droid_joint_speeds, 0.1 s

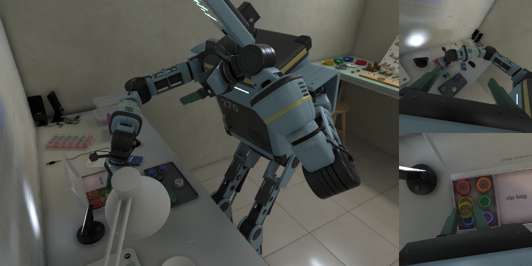R joints 98 25 -92 80 -123 70 66, 620 -138 54, 35 -3 -94, -7 -100 1, 33. L joints 101 45 -33 127 -78 75 28, 400 93 480, 26 -81 -52, -86 -44 25, 110. Torso joints 423. Base. Camera 846 686 763, -53 -68 -50, -79 61 1

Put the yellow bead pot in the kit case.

[-0.08, -0.10, -0.01, -0.25, 0.00, -0.12, -0.11, 0.74, -0.01, 0.00, 0.00, 0.00, 0.00, 0.00, -0.01, 0.00, 0.000, 0.000, 0.000, 0.00]
